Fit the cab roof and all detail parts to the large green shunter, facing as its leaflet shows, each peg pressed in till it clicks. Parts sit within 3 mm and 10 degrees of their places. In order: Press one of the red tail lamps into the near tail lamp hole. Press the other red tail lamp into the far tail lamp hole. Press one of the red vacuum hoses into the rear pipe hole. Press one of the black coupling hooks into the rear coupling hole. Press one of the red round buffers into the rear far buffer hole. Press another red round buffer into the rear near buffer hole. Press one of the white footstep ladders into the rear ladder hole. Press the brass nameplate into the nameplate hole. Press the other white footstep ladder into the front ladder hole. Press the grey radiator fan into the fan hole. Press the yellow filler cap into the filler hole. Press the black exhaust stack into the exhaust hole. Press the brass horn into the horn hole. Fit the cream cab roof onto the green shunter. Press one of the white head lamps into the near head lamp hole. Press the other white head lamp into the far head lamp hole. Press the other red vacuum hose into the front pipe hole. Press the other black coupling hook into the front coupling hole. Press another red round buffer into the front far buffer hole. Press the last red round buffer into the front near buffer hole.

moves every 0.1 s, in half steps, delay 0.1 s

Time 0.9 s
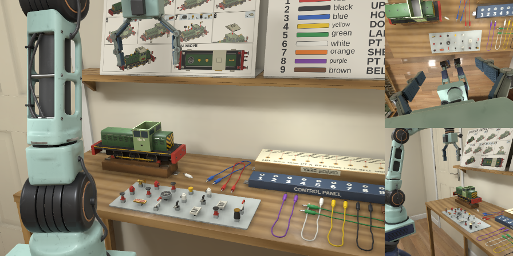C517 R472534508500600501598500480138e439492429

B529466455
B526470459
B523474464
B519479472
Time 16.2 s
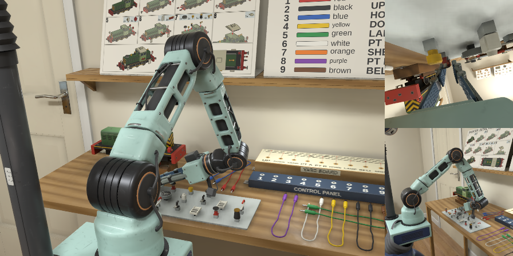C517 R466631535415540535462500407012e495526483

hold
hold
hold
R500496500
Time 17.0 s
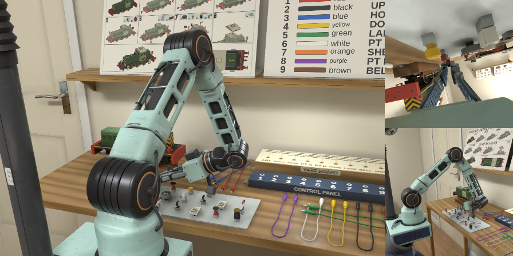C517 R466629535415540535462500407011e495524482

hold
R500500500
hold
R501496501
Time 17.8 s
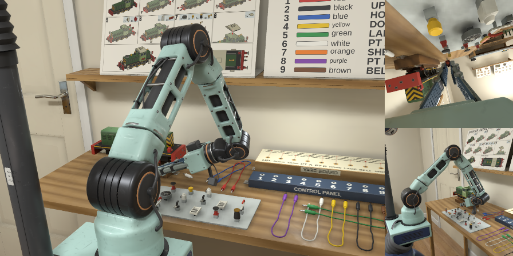C517 R468621537415539534462500407011e494521479

R554438568e510510505
R553448579501500504500e518524514
R544466590503502503500e519538524
R535480598e517548531
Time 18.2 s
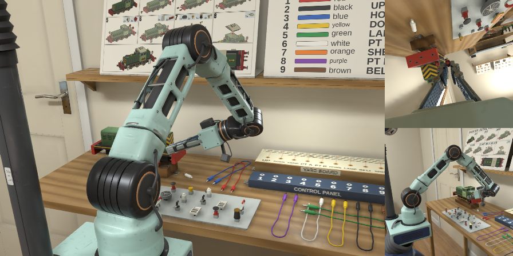C517 R480607553413537533464498407011e496525482

R520494590501504499500e510548532
R509504575502504496500e503540527
R505510555502504496500e500530521
R503512536500502494500
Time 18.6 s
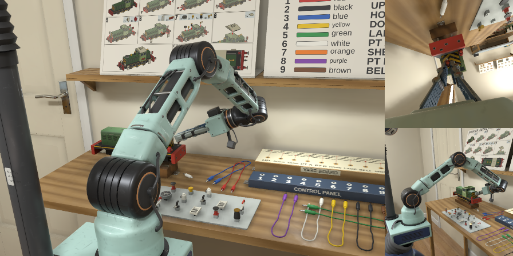C517 R484605569414538534463499407011e498533487

R502510517
hold
hold
hold
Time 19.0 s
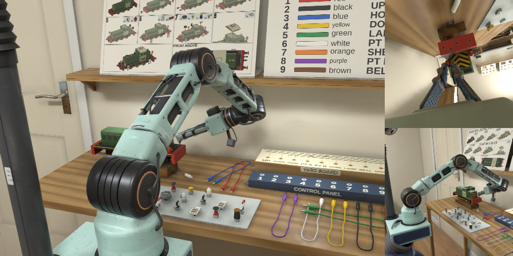C517 R484607574415540534462500407011e498536489

R494500503
R488500505501500501500
R490504504
R497506500
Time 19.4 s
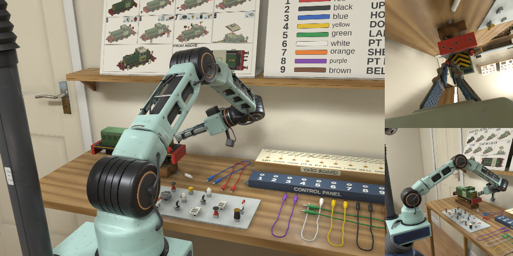C517 R483607574415540535462500407011e497536489

R500508500
R500510500
R500514500
R500516500
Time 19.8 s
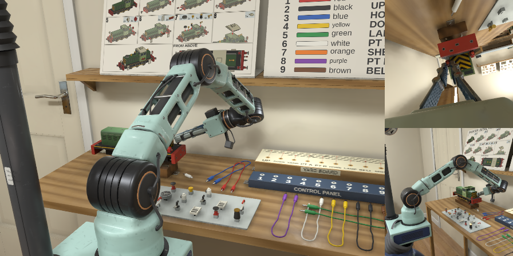C517 R483609574415539535462500407011e497537490

R500512500
hold
hold
R500514500
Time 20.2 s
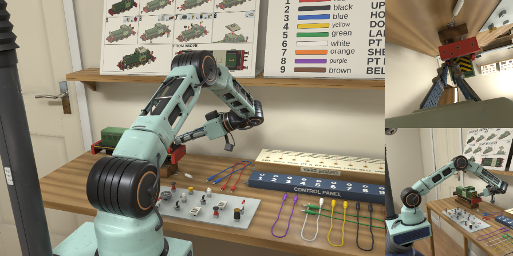C517 R483610574415539535462501407011e498538490

R500522500
R500528500
R500532500
R500532500
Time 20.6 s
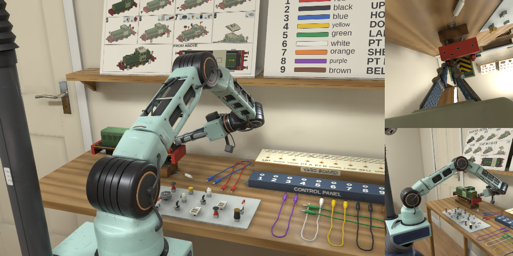C517 R483611574414537535462501407011e499539491

R500528500
R500512500
R500500500
R501494499
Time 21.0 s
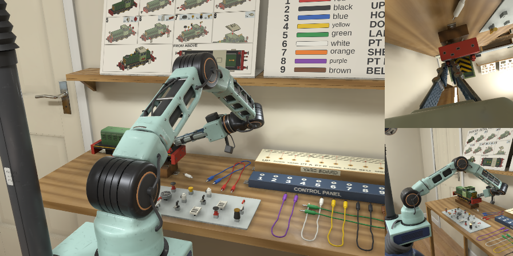C517 R483611574415538535462501407011e498538490

R501492499
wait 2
R501494499
R501496499
hold
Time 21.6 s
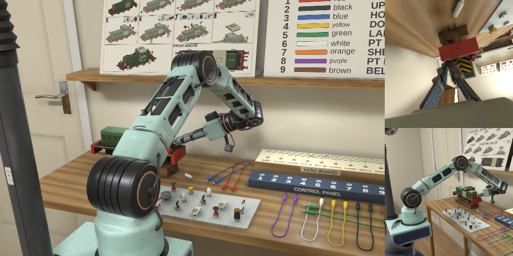C517 R483611574415539535462500407011e498538490

hold
R501496499500500500510
hold
hold
hold
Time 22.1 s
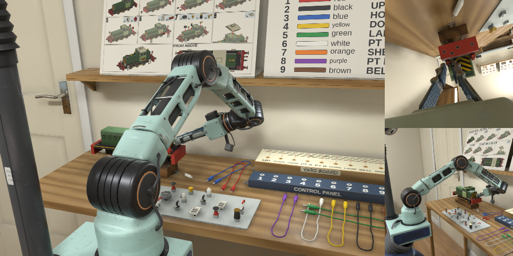C517 R483611574415539535462501407021e498538490

R504500499
R510496496
R517492492
R522486491
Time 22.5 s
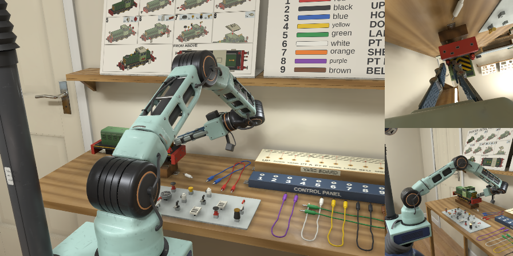C517 R484610574415539535462500407021e499538490

R526488484501496499500
R528494472506490495500
R530500456510482491500
R534506439513476485500
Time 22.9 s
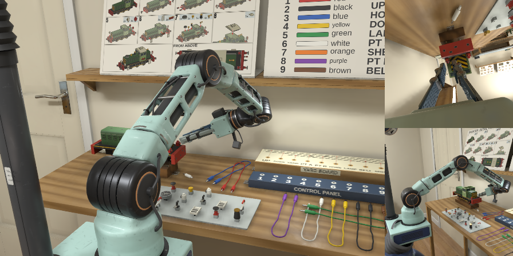C517 R490608569414541532467504406021e502537488

R534512428515472484496
R532514422515470484500e503490492
R532516422514470482500
R529516422512470481500
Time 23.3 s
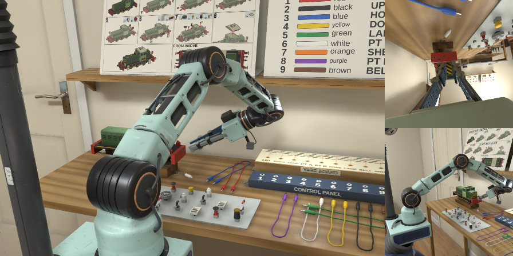C517 R497611553415549520488518402017e503534485

R528516423512470481500
R527514426511470479500
R529514431509468481500
R529512433507468480500
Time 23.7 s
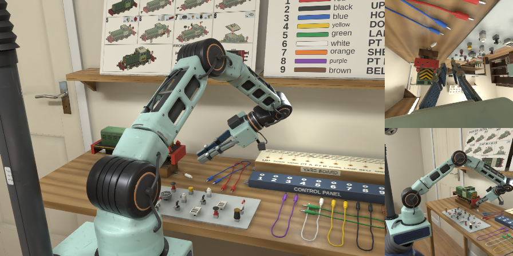C517 R503614539419558509509526404017e503530482

R528510436505468479500
R525506442505468479500
R528506447504468480500
R529506449501468480500
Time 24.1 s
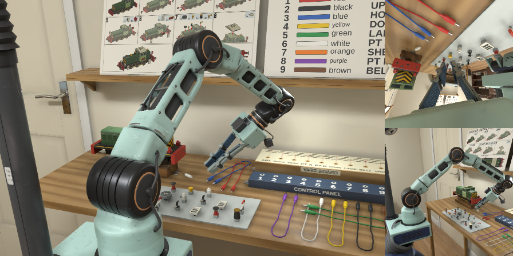C517 R509616525429570495535528411017e500525480

R528506450502468479500
R525506450504468480500
R526506449504468480500
R526506452501468480500
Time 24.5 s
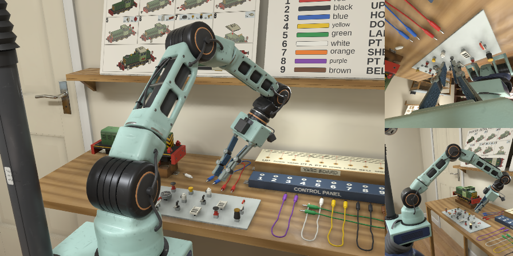C517 R516618513445581480561523424017e495519477

R528506453502468479500
R526508454502468479500
R525508456502470479500
R523512460502470479500
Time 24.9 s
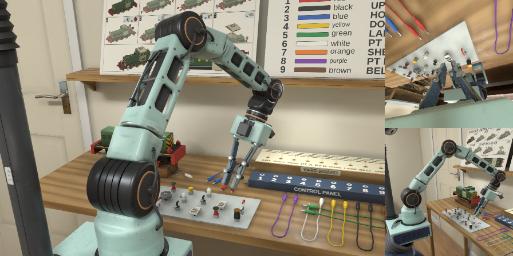C517 R521619503461588472578515439017e491514474

R520514466502472482500e468480489
R517516474502476485500
R511516482501482489500
R506512489500486492500
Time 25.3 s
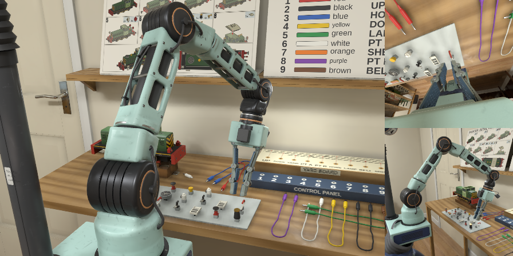C517 R525622496479592468590505456017e485509471

R503508494500492494500
R500504497
hold
hold
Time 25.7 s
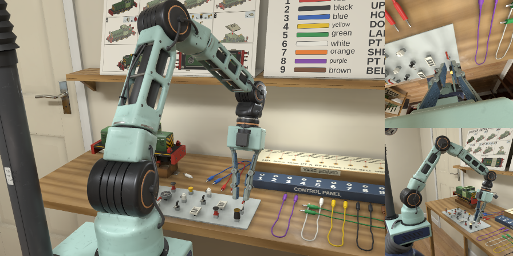C517 R526624494485593467593501462017e483508470

R501520499
R503536497500502497500
R501536499
R499522499
